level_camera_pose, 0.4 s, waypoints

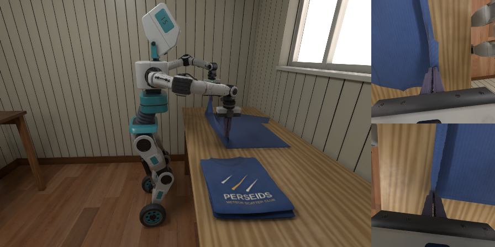R 237 433 973, 0 100 0, 100 0 6, 4. L 206 337 1460, 0 100 0, -100 0 -6, 3. Base. Camera 507, 0 35 94, 100 0 0
R559608493500600500600500506004 L551584615500600500400500494003 B500500500

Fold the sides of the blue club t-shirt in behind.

R560608493500600500600500506000 L553584615500600500400500494000
